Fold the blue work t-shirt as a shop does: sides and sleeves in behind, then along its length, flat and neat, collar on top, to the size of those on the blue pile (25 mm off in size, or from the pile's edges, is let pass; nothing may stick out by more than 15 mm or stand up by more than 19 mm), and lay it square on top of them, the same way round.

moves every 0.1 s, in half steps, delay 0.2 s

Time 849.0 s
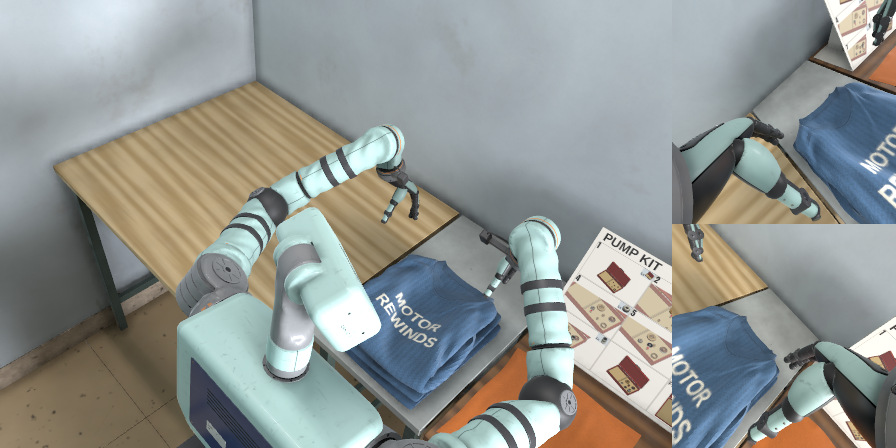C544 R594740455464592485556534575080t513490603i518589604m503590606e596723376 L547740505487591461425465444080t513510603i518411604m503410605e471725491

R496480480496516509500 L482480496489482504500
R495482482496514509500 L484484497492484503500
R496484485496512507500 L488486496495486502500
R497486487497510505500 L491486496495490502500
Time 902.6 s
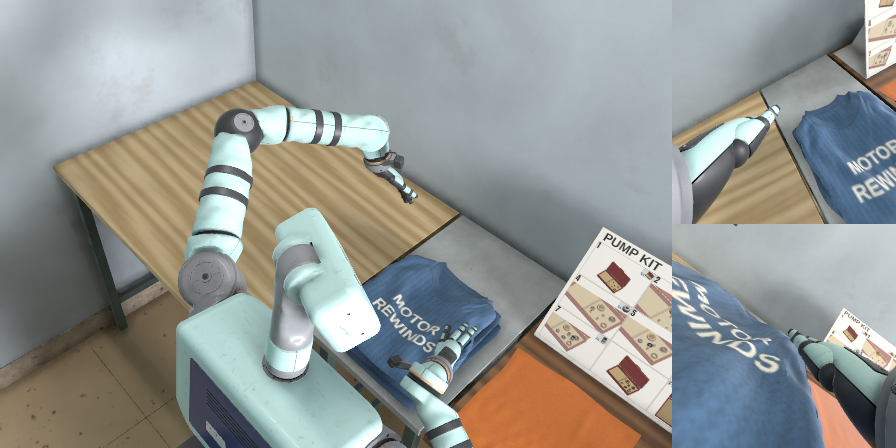C544 R573785440514590542567460563024t546587563i522621581m504628585e577771338 L541735504495585447440455434023t546413563i522381584m504372586e460672487

R500508496
R502508496
R501506498
R499508497
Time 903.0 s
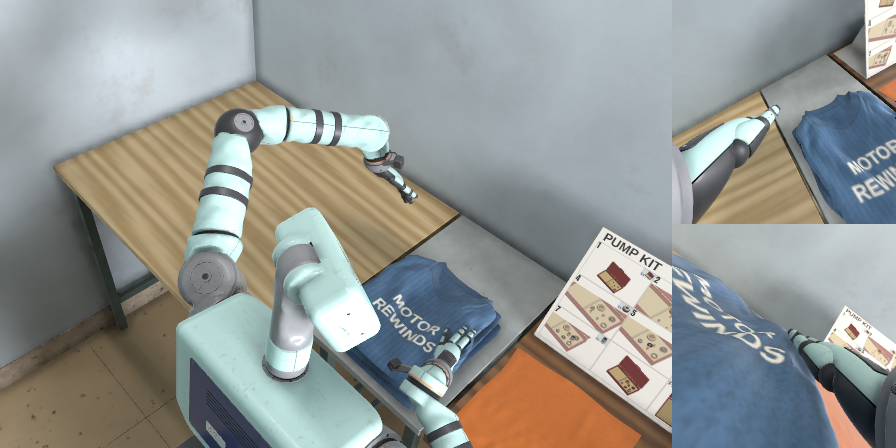C544 R574788440514590542567460563024t546587563i522621581m504628585e578771337 L541735504495585447440455434023t546413563i522381584m504372586e460672487

R500508496
R502508496
R502508496
R502506496
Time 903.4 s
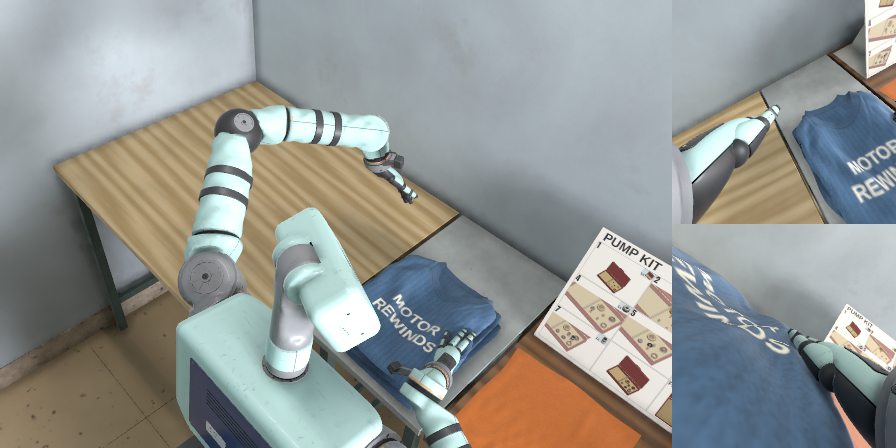C544 R574790439514590542567460563024t546587563i522621581m504628585e578771336 L541735504495585447440455434023t546413563i522381584m504372586e460672487

R500504496
R499502497
hold
hold
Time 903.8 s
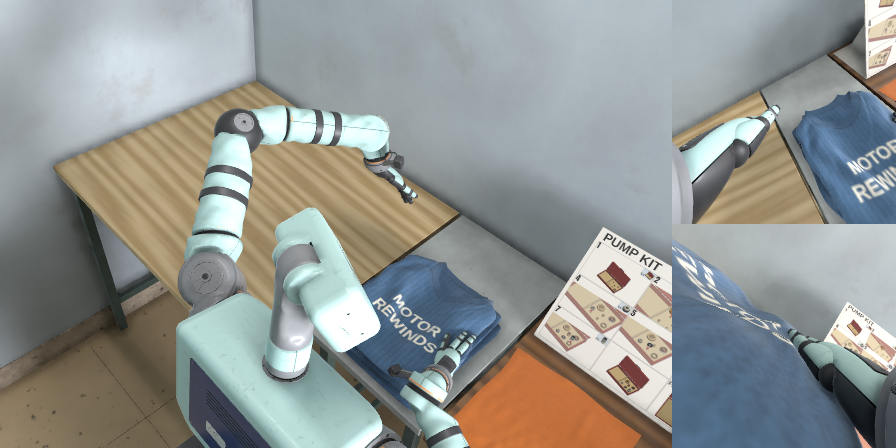C544 R574792439514590542567460563024t546587563i522621581m504628585e578771336 L541735504495585447440455434023t546413563i522381584m504372586e460672487

hold
R499502497
R499506497
R501506498
R501506498t501500499i500499501
R499506497
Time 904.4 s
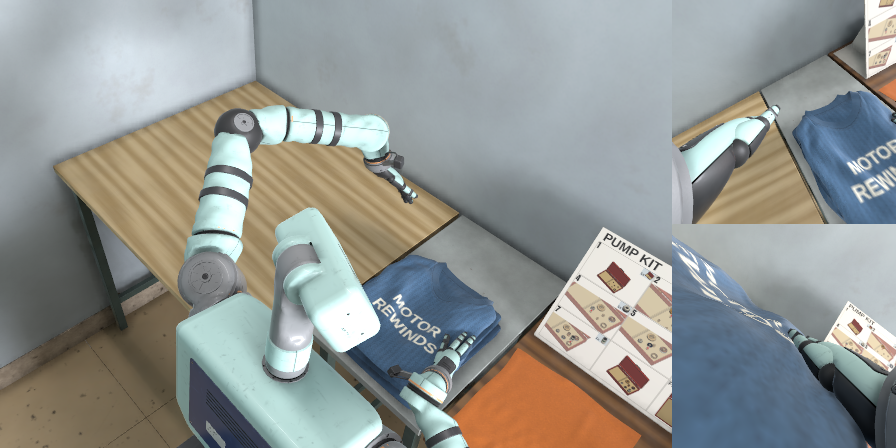C544 R574792439514590542567460563025t546587563i523621581m504628585e577772335 L541735504495585447440455434023t546413563i522381584m504372586e460672487

R499506497
R499506497m500500501
R499508497t500500501i499497503
R500508500497500501500
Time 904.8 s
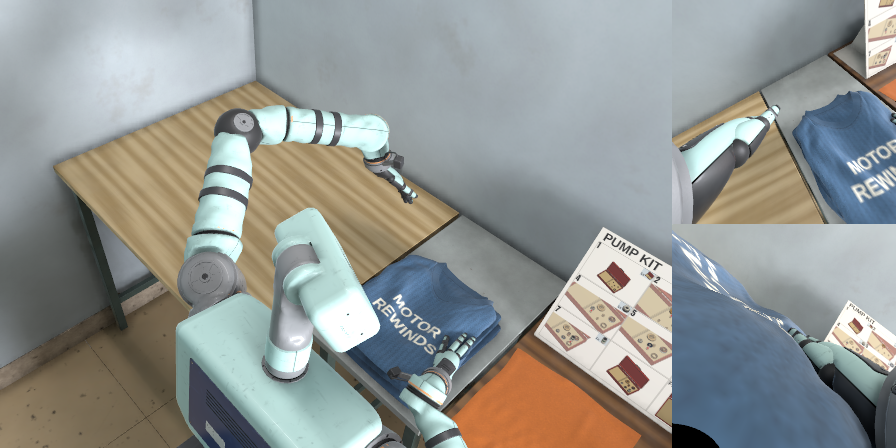C544 R574794439514589542567460563025t547588561i523622579m504629584e577772335 L541735504495585447440455434023t546413563i522381584m504372586e460672487

R500508500i499496505
R501508498t499499501m500497503
R501510498t498500501i499495506m500497504
Rt499499502i499494507
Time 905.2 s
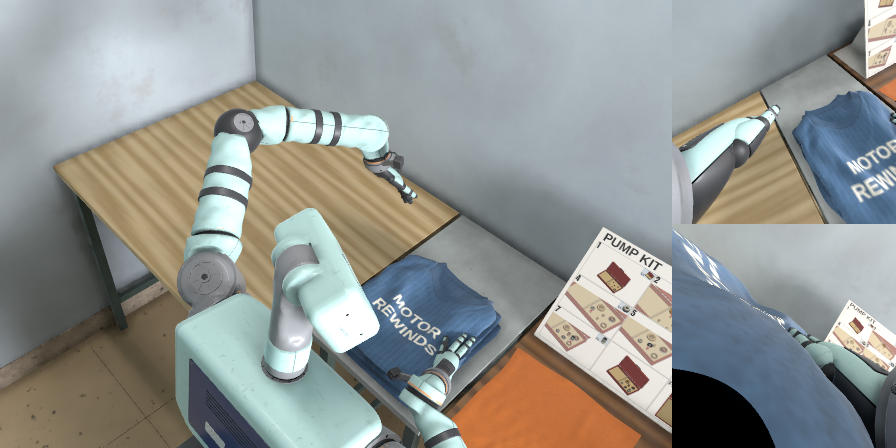C544 R574794439514590542567460563026t547588562i523623578m504631583e577772335 L541735504495585447440455434023t546413563i522381584m504372586e460672487

R498510499m499496505
R498512499i498493508
Rm499495505
Ri498492508
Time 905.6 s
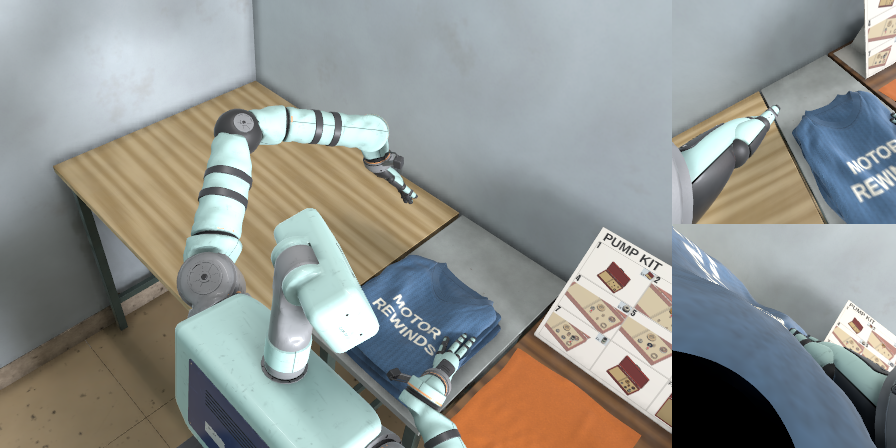C544 R574794439515589543566459563026t547587562i523623579m504631584e577772335 L541735504495585447440455434023t546413563i522381584m504372586e460672487

Ri498492509
Ri498491509m499495505
Rm499495506
Rt499499502i498491510m499494506 L501496498
Ri498491510
Ri498490510m500494506
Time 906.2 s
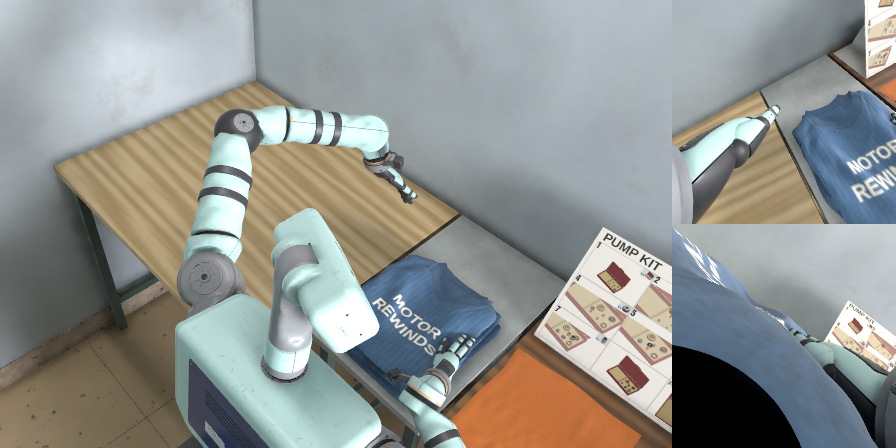C544 R574794439515589543566459563026t546587562i523622579m503630584e577772335 L541735504495585447440455434023t546413563i522381584m504372586e460672487

Ri498490510m500494507
Ri498490510
Ri498489511
Rt500500501m500494507
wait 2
Ri498489511m500493507
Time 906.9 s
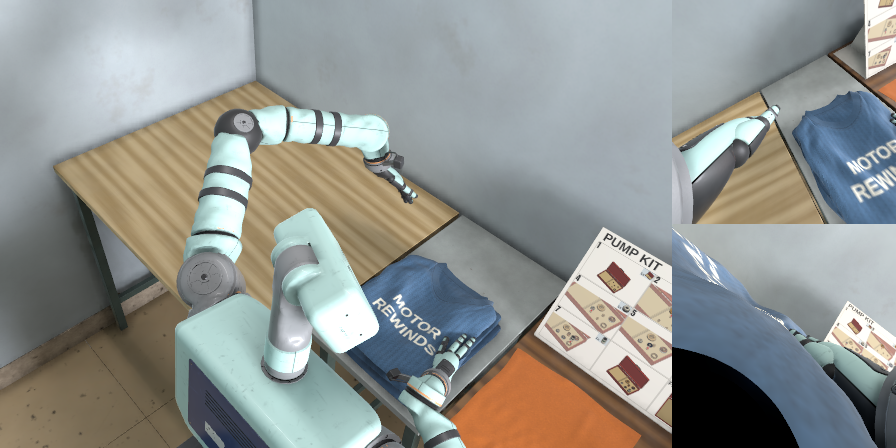C544 R574794439515589543566458562026t547587563i522621580m504629585e577772335 L541735504495585447440455434023t546413563i522381584m504372586e460672487

Ri499488511
hold
Rt499500501i498488511
hold
R499512497i498488512
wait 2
Rt498500501
hold
Ri498487512
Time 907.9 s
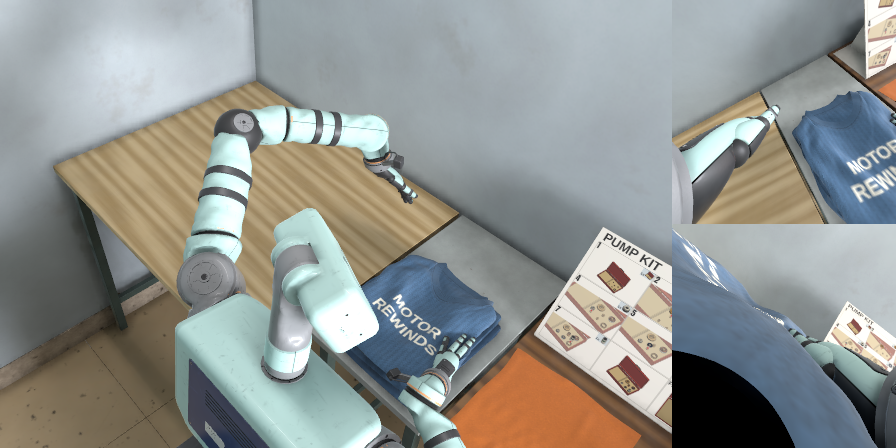C544 R574794439515589543566458562025t546587563i523621581m504629586e577772335 L541734504495585447440455434023t546413563i522381584m504372586e460672487

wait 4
Rt499500500
hold
hold
Rt500500501i498487511
hold
Rm500494506
hold
hold
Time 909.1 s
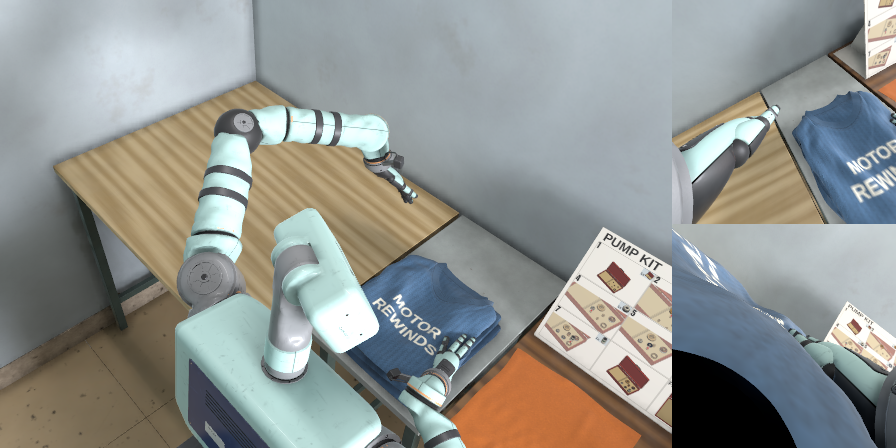C544 R574794439515589543566458562024t547587563i523620581m504629586e577772335 L541734504495585447440455434023t546413563i522381584m504372586e460672487

hold
Rt499500500i498487512
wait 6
Rt500500501
Ri497487512
hold
hold
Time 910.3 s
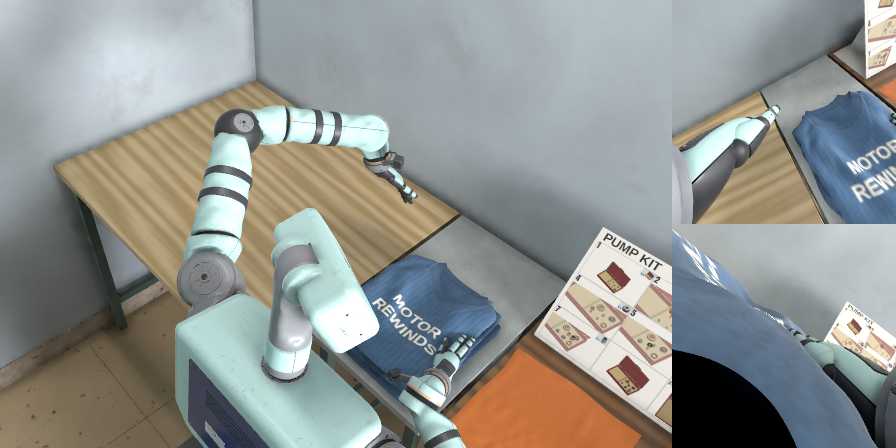C544 R574794439515589543566458562024t547587562i523621581m504629586e577772335 L541734504495585447440455434023t546413563i522381584m504372586e460672487

Rm500495505
hold
Ri497486513
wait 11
Ri497486512
hold
hold
Rm500496505
Rt499499501
hold
hold
hold
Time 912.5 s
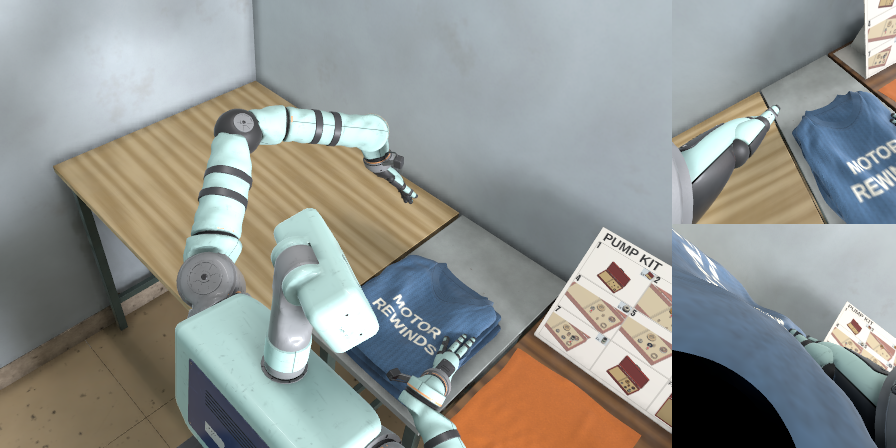C544 R574794439515589543566458562025t546587563i522621581m504629586e577772335 L541734504495585447440455434023t546413563i522381584m504372586e460672487

hold
Rt499500500
Rt499501500
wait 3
Rt500500501
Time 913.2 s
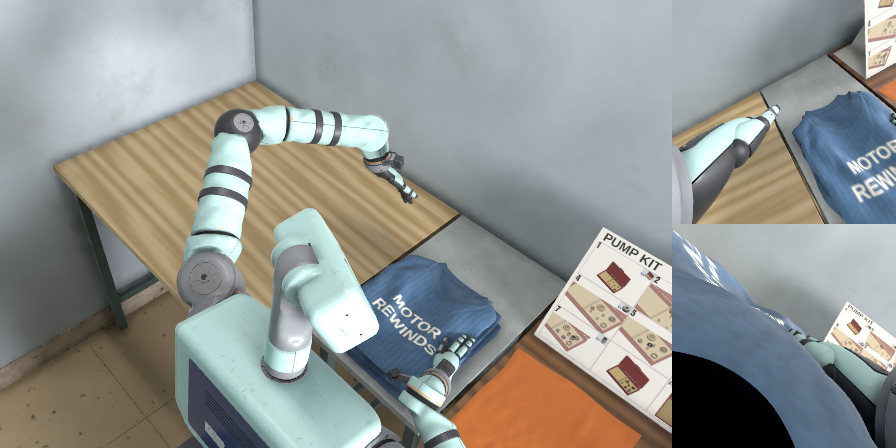C544 R574794439515589543566458562024t546588562i522620581m504629586e577772335 L541734504495585447440455434023t546413563i522381584m504372586e460672487

hold
Rm500496504
Rt500499501
Rt499500501
hold
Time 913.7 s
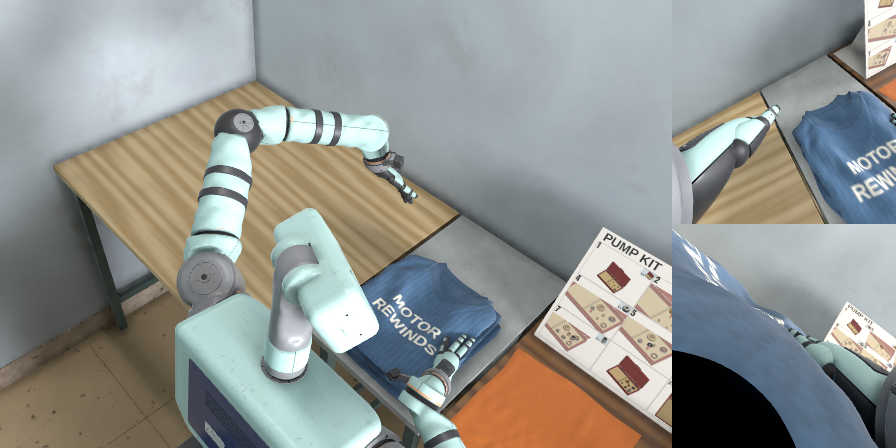C544 R574794439516589543566458562024t547587563i522620581m504629586e577772335 L541734504495585447440455434023t546413563i522381584m504372586e460672487

hold
hold
Rt501500500
Ri498486513
hold
Rt499500500
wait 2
Rt500499501
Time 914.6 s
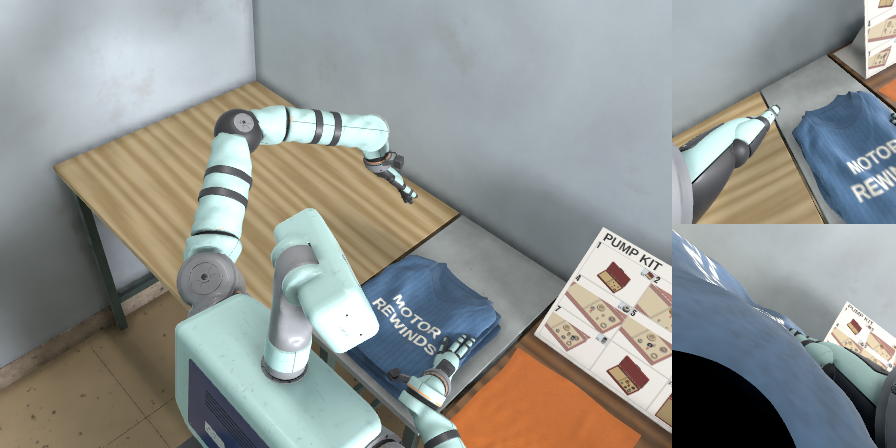C544 R574794439515589543566458562024t546588562i523621581m504629586e577772335 L541734504495585447440455434023t546413563i522381584m504372586e460672487

hold
hold
Ri497485512m500496504
hold
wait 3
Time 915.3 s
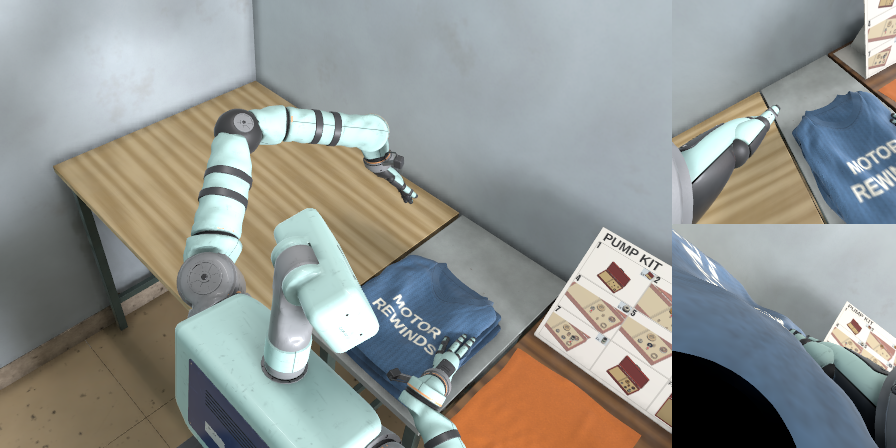C544 R574794439515589543566458562025t547587562i523621581m504629586e577772335 L541734504495585447440455434023t546413563i522381584m504372586e460672487

hold
hold
Ri497486513
hold
Rm499496504
Rt499500500
hold
hold
Rt498500501
Rt497501501
hold
Rt497500501i497485513
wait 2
Rt497501500
Rt497501500m500497504
hold
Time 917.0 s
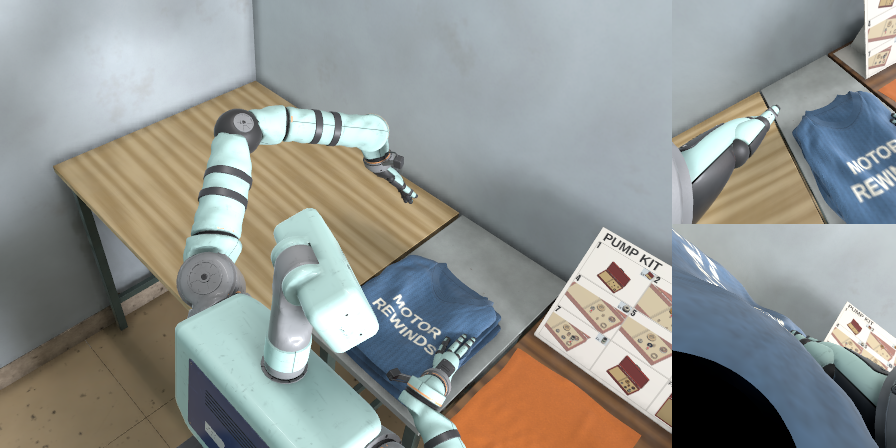C544 R574794439515589543566458562024t543588562i522621581m503629585e577772335 L541734504495585447440455434023t546413563i522381584m504372586e460672487

hold
hold
hold
Rt498500501
Rm501496504
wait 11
Rm501497503
hold
hold
Rt498501500
hold
hold
Rt499500500i498485513
Rt500499500
hold
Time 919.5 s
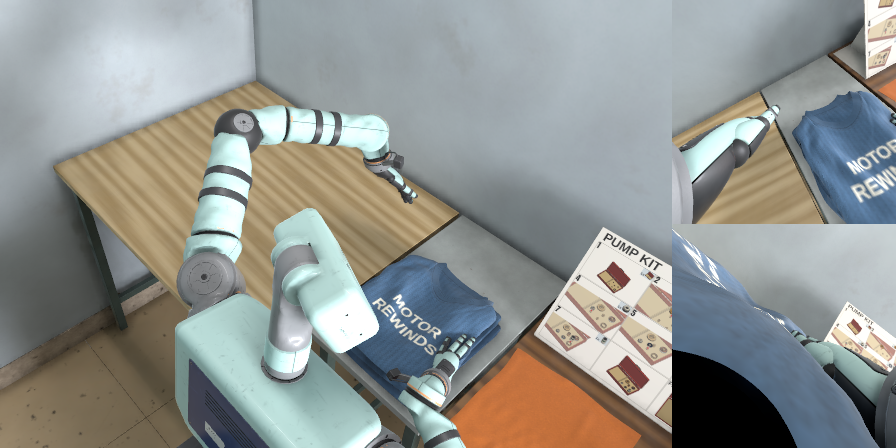C544 R574794439515589543566458562024t543588562i523621581m504629585e577772335 L541734504495585447440455434023t546413563i522381584m504372586e460672487

Rt498500501m500497504
hold
Ri497485513
hold
Rt498500501
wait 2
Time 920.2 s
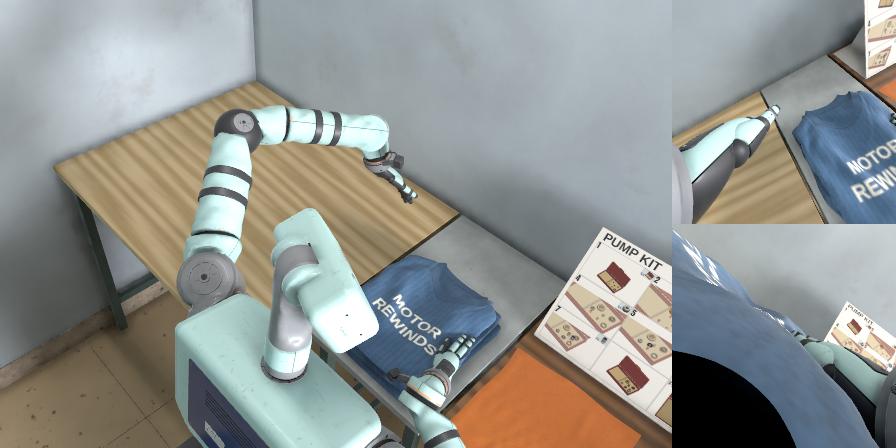C544 R574794439515589543566458562024t542588562i523621581m504629586e577772335 L541734504495585447440455434023t546413563i522381584m504372586e460672487

hold
Rm500496503
hold
hold
hold
hold
Rm500497504
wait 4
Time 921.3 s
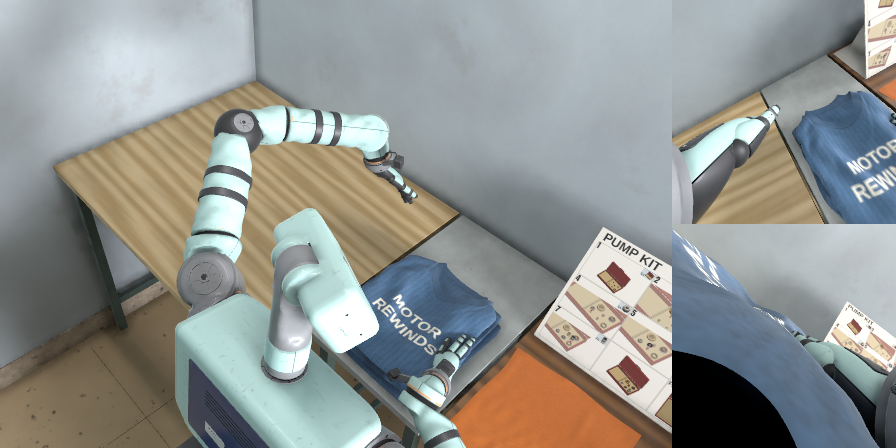C544 R574794439515589543566458562023t542588562i522621581m504629586e577772335 L541734504495585447440455434023t546413563i522381584m504372586e460672487

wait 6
R498510499t499500500
R498506499
R499500497
R499492497t499500500
R498482499i498487511
R498474499i498489509m501500500
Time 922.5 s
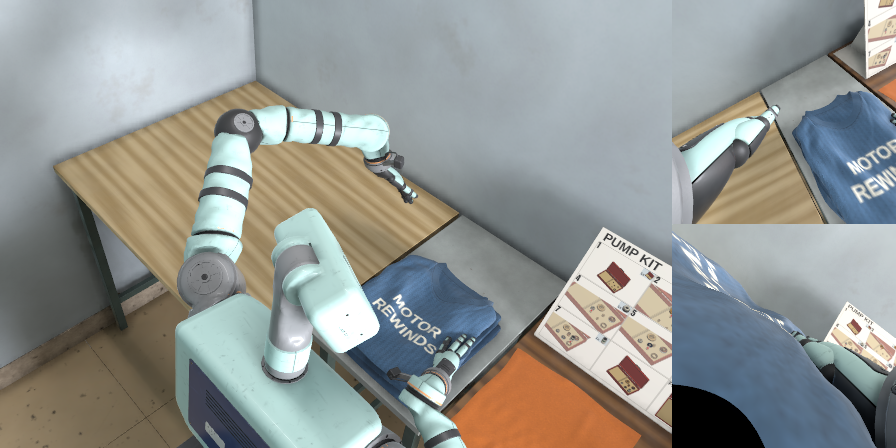C544 R574793439515589543566459563021t541588562i522618584m503627588e577772335 L541735504495585447440455434023t546413563i522381584m504372586e460672487

R499466497t502500500i499493506m500502498
R499460497t503500500i500496503m500503497e510492512
R500456500t503500500i501502499
R502454501496500503500t503499500i502510491
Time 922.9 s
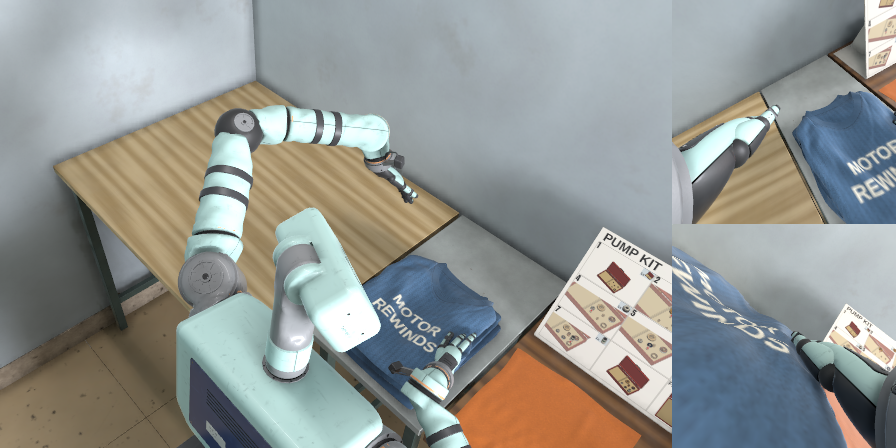C544 R574788439514590542567460563016t541588562i520609592m504626588e577772336 L541735504495585447440455434023t546413563i522381584m504372586e460672487

R504454502492500507500t503499500i502512489
R505454503489498513500
R511454505486498515500e513484537
R517454506484498514500e515480543
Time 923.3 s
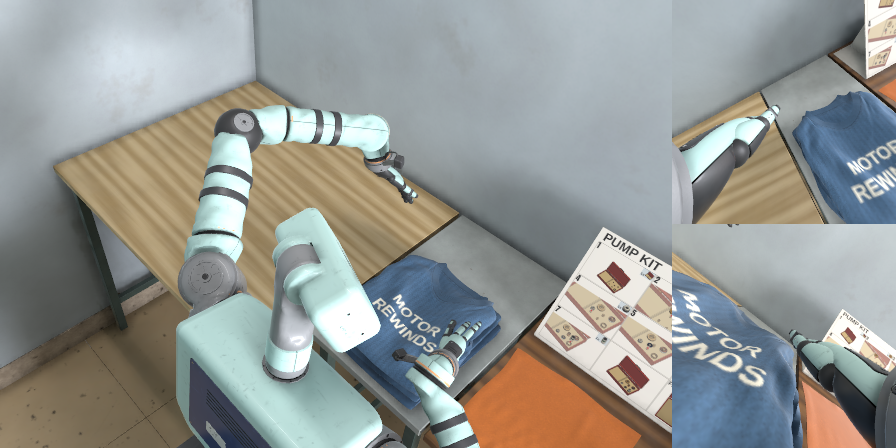C544 R575777440510592538568466565023t545588562i522618584m504629586e578770342 L541734504495585447440455434023t546413563i522381584m504372586e460672487

R519454507483498516500e511480546
R520454510483498516500e512476548
R522456511485498517500
R522456509485500517500
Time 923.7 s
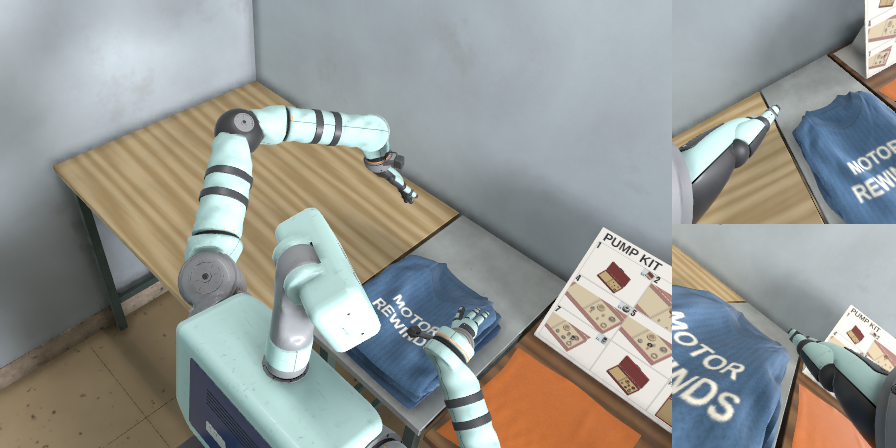C544 R578768441497597526570483569024t546587562i522620582m504629586e581765352 L541735504495585447440455434023t546413563i522381584m504372586e460672487

R522454511483500516500
R520456510483500516500
R520458510484502519500
R520458510485502517500
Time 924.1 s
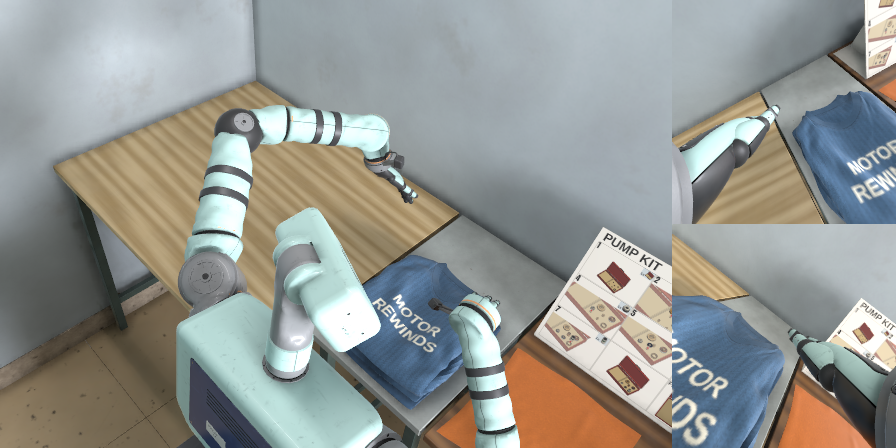C544 R583758444484598514570501571024t546587562i522620582m504629586e584758363 L541735504495585447440455434023t546413563i522381584m504372586e460672487

R518458509486504515500
R517460506488504516500
R516462508488504516500
R516464508488504516500e524442519
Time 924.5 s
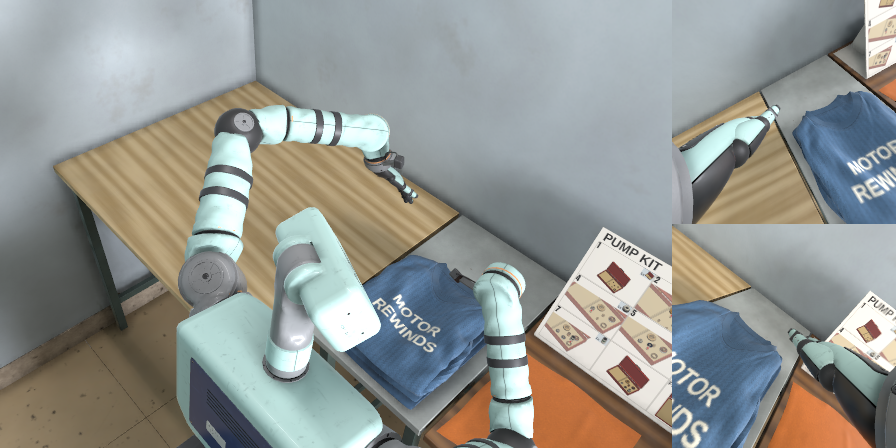C544 R586751446473596504571517569024t547587562i522620582m504629586e587750369 L541735504495585447440455434023t546413563i522381584m504372586e460672487

R515466505488502514500e526442511
R513470504489502513500e519448512
R513472506492504512500
R511476505493504510500
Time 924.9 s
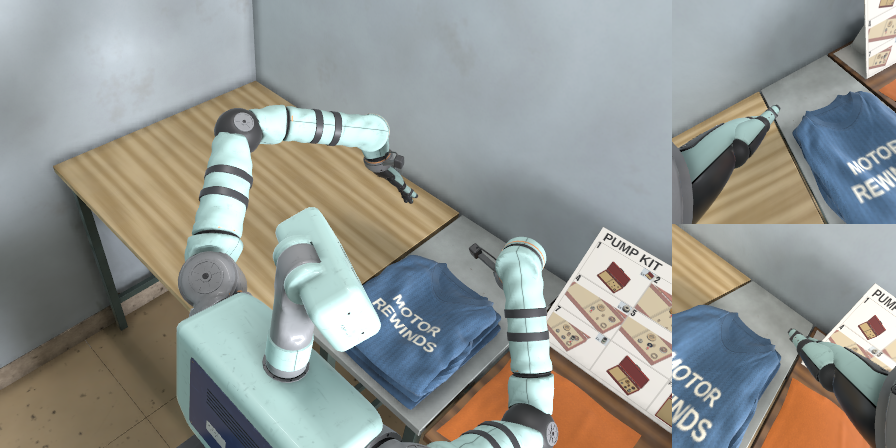C544 R590743448461592495569533564024t547587562i522620582m504629586e593737373 L541735504495585447440455434023t546413563i522381584m504372586e460672487

R510478503494502508500
R508480502494502508500
R505484503495502506500e504472506
R504488502497500505500e505476503
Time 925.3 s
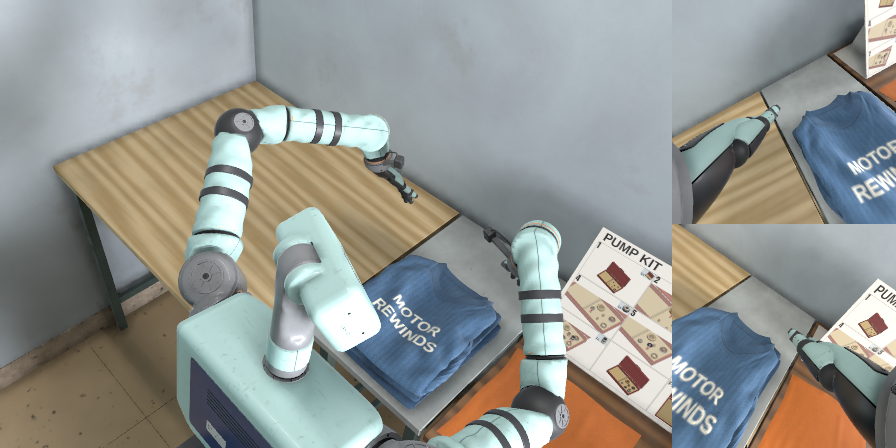C544 R592738449453587489567544560024t547587562i522620582m504629586e595727376 L541735504495585447440455434023t546413563i522381584m504372586e460672487

R504490500498500504500
hold
hold
hold
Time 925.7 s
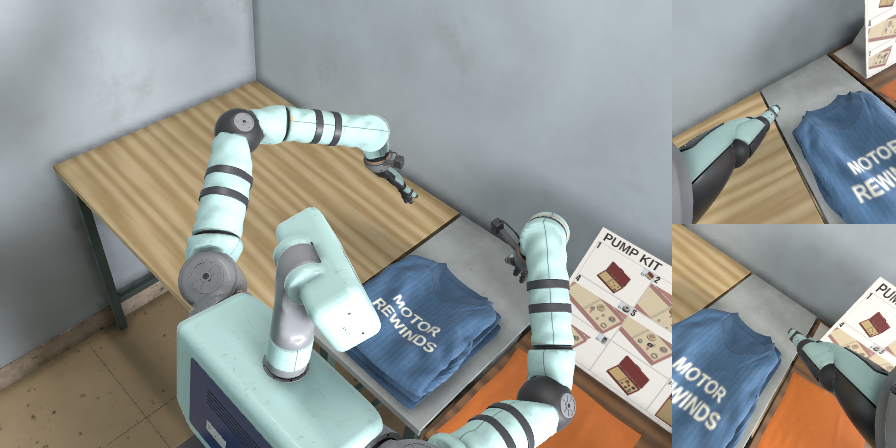C544 R593736450449585487566548558024t547587562i522620582m504629586e596723376 L541735504495585447440455434023t546413563i522381584m504372586e460672487

R500496496
hold
hold
hold
hold
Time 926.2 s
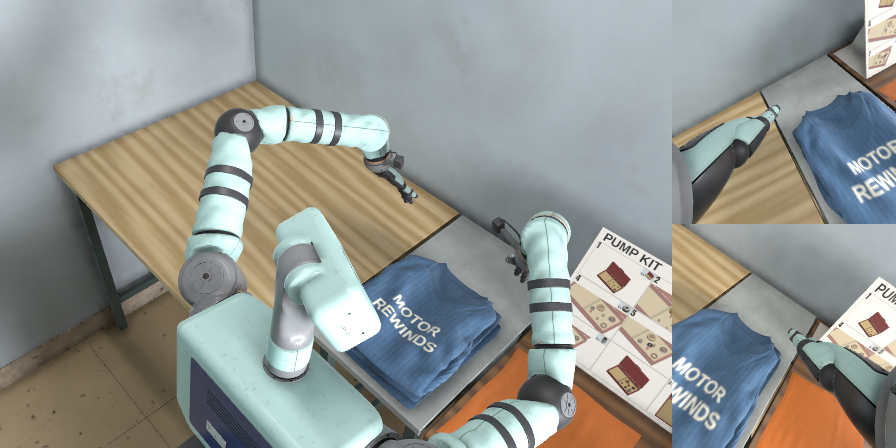C544 R594736450450585487566548558024t547587562i522620582m504629586e596723376 L541735504495585447440455434023t546413563i522381584m504372586e460672487

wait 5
Rt503498501i500499501
Rt516484510i499493508m500495505
Rt518460525i497482516m500483513
Rt501436537i496474519m500470517
Rt465422535i497480514m500469514
Rt454436520i498484508
Rm500488503
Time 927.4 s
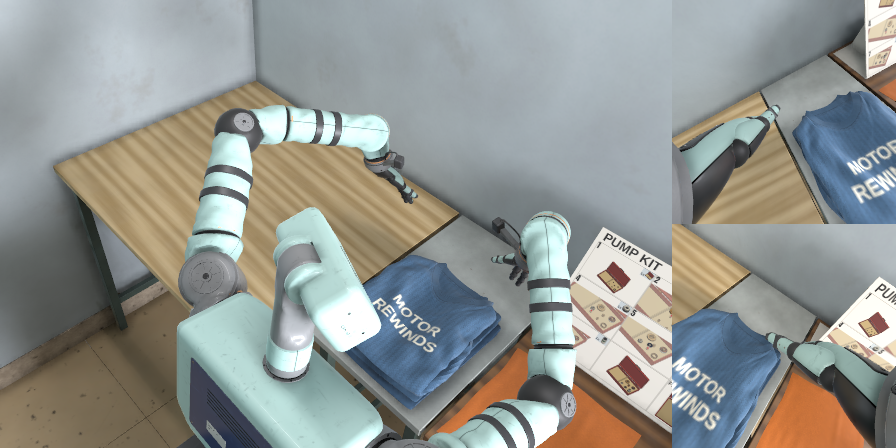C544 R594736450450585487566548558048t562543591i519600599m504607601e596723376 L541735504495585447440455434023t546413563i522381584m504372586e460672487

Rt481480498
Rt490492498
Rt493496499
hold
